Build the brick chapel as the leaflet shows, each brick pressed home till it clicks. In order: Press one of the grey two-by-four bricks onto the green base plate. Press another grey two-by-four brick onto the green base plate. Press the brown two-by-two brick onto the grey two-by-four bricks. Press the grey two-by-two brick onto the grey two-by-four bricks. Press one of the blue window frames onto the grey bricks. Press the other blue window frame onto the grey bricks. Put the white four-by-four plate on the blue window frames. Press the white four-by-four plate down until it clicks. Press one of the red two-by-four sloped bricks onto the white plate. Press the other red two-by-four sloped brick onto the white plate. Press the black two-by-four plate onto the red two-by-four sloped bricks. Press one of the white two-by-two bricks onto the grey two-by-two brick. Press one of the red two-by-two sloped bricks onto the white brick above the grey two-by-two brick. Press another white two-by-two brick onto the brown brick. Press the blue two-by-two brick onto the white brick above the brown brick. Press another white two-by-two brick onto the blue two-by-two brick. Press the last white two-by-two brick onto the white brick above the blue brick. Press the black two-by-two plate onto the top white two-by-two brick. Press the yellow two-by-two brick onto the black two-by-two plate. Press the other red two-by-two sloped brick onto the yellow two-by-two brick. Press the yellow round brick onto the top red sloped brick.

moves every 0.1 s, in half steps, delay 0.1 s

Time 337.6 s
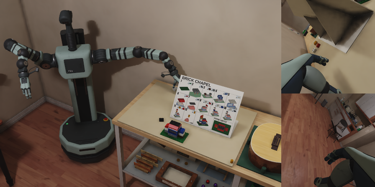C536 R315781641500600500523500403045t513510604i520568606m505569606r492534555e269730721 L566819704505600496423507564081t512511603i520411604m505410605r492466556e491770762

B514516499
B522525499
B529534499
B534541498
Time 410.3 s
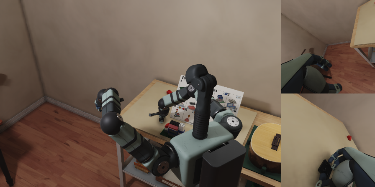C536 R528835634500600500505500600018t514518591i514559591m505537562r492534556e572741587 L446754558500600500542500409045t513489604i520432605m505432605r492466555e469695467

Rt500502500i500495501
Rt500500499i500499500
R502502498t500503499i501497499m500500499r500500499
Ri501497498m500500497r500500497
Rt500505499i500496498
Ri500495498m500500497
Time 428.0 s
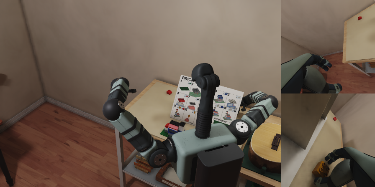C536 R652829646495600505432493573047t513510605i520570606m505569605r492534555e668749565 L465754582500600500522500403045t513489604i520432605m505432605r492466555e468695488

hold
hold
Rt500503500i500497500m500496500
Rt500505500i500496500m500495500
R501498496i500495500m500495500
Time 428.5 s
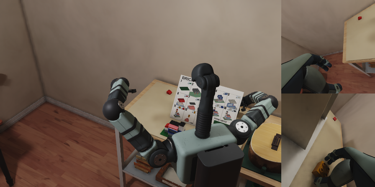C536 R652829646495600505432493573042t513512605i520567606m505566605r492534555e668749565 L465754582500600500522500403045t513489604i520432605m505432605r492466555e468695488

Rt500504500i500495500m500495500
R498498498t500504500i500495500m500495500
Rt500504500i500494500m500495500
Rt500504500i500494500m500495500
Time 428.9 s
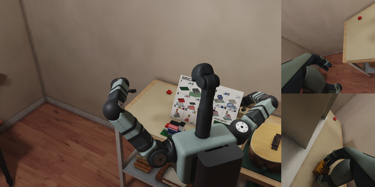C536 R652829646495600505432493573032t513516605i520562606m505561605r492534555e668750565 L465754582500600500522500403045t513489604i520432605m505432605r492466555e468695488

R500494498t500504500i500494500m500495500
R504482499t500501500i500498500m500499500
R510464500t500513497i500494498m500495498r500500499
R523444497498500498500t502525492i499489496m500490495r500500497
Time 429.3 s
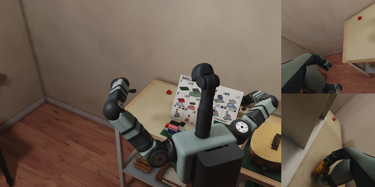C536 R653826647495600505432493573028t513517605i520558606m505558606r492534555e668748564 L465754582500600500522500403045t513489604i520432605m505432605r492466555e468695488

R535428495t503532488i498485495m500486493
R552420492496500497500
R565416487496500497500i498484495m499484494r500500498
R565412487497500495500r500500498
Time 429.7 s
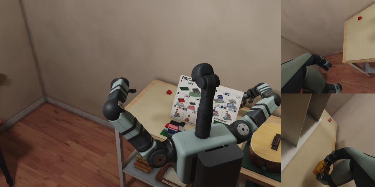C536 R664809646497600503432496573025t513519604i520558605m506558605r492534552e669741562 L465754582500600500522500403045t513489604i520432605m505432605r492466555e468695488

R558408489495500495500r500500498
R540400490r500500498e473464516
R515392492498498498500
R491390495498494498500t503530488r500500498
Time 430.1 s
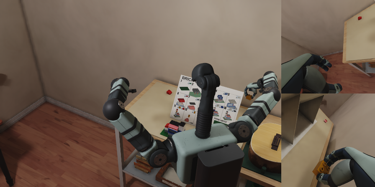C536 R674788644499600501431499573025t513519604i520558605m505558605r492534550e665732563 L465754582500600500522500403045t513489604i520432605m505432605r492466555e468695488

R472392496498494498500
R460394498498494500500
R454396499500494500500r500501499
R448404496500494500500
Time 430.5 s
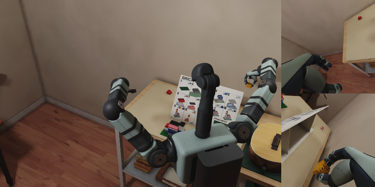C536 R666765644500600500428500569025t513519604i520558605m505558605r492534548e657721564 L465754582500600500522500403045t513489604i520432605m505432605r492466555e468695488

R445410492500494500500
R438426485500486500500e464464501
R432448480500476500500r499501499
R431468477500470500500
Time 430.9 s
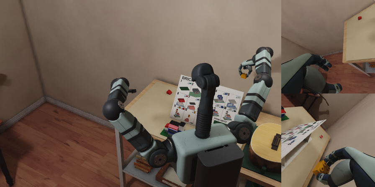C536 R653749642500600500421500561025t513519604i520558605m505558605r492535547e650712563 L465754582500600500522500403045t513489604i520432605m505432605r492466555e468695488

R429484473500464500500
R426494469500462500500
R424498466500462500500
R420500466500462500500
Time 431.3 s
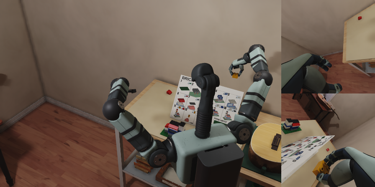C536 R637747636500600501407500536025t513519604i520558605m505558605r491536547e649707560 L465754582500600500522500403045t513489604i520432605m505432605r492466555e468695488

R418502465500462500500
R420502466500462500500
R420502466500462500500
R422504466500464502500
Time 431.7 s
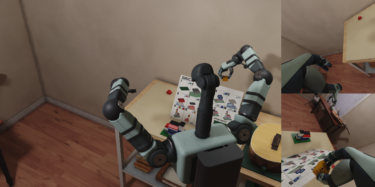C536 R619748628501600501400501508025t513519604i520558605m505558605r491536547e647704558 L465754582500600500522500403045t513489604i520432605m505432605r492466555e468695488

R424508466500464502500
R428512467500464500500
R428518465500462500500
R429526463498462502500
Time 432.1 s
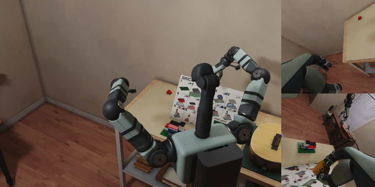C536 R603751621501600501402501479025t513519604i520558605m505558605r491536547e644703559 L465754582500600500522500403045t513489604i520432605m505432605r492466555e468695488

R427532461498462502500t504530488r500501500
R423544458500464502500e480516527
R424554456500464502500
R428564455497464504500
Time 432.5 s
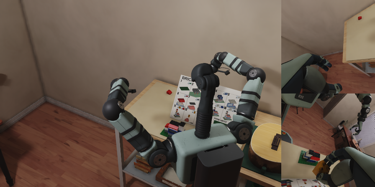C536 R588759614500600500410500456025t514519604i520558605m505557605r491536547e641705563 L465754582500600500522500403045t513489604i520432605m505432605r492466555e468695488

R430570453497464504500
R434574456497464504500
R436574456497464504500
R436574456497464504500
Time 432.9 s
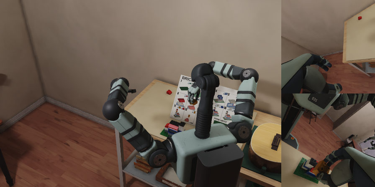C536 R571777602498600497429496430025t514519604i520558605m505557605r491537547e633711572 L465754582500600500522500403045t513489604i520432605m505432605r492466555e468695488

R438574456499466504500
R445574461500470502500
R458570469500476502500
R478554483500488502500
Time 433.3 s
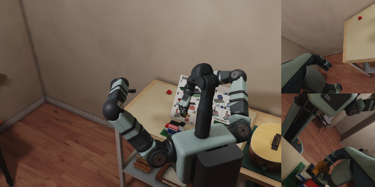C536 R558793594498600495447495415025t514519604i520558605m505557605r491537547e621717578 L465754582500600500522500403045t513489604i520432605m505432605r492466555e468695488

R495536493
R502518498
hold
hold
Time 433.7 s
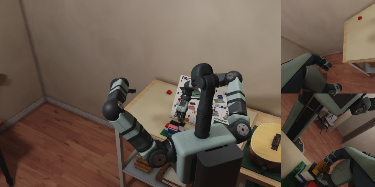C536 R558798594497600495448494415025t514519604i520558605m505557605r491537547e620719579 L465754582500600500522500403045t513489604i520432605m505432605r492466555e468695488

hold
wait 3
R504500499
hold
hold
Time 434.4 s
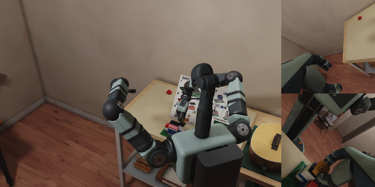C536 R558798594497600495448494415025t514519604i520558605m505557605r491537547e620719579 L465754582500600500522500403045t513489604i520432605m505432605r492466555e468695488

hold
R501500494500496500500
R501504492502494500500
R501508490502494502500
R501508490
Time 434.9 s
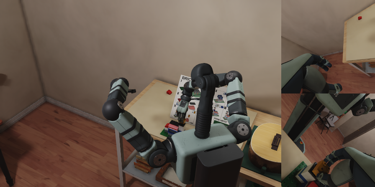C536 R558799593496600496451494413025t514519604i520558605m505557605r491537547e619719579 L465754582500600500522500403045t513489604i520432605m505432605r492466555e468695488

R501508494500498500500
R501508496
R502506498
R502506498
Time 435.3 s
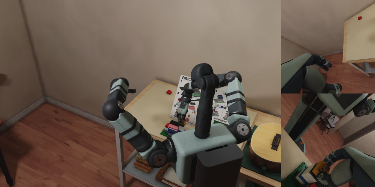C536 R558801592497600495452494413025t514519604i520558605m505557605r491537547e619720580 L465754582500600500522500403045t513489604i520432605m505432605r492466555e468695488

hold
Rt502530489
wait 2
R502504498e501510506
R502508498
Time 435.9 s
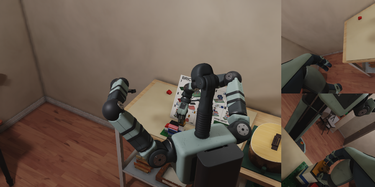C536 R558802592497600496452495413025t514519604i520558605m505557605r491537547e619720580 L465754582500600500522500403045t513489604i520432605m505432605r492466555e468695488

R502512498
R502514498
R502516498500500500500
R504516499
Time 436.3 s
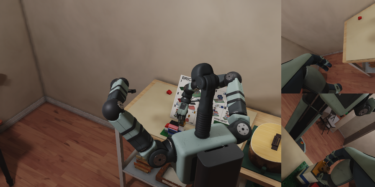C536 R558803592496600496452494413025t514519604i520558605m505557605r491537547e619721581 L465754582500600500522500403045t513489604i520432605m505432605r492466555e468695488

hold
hold
R502516498
hold
R504514499t501524493i498488497m500489496 L498500500t500501500
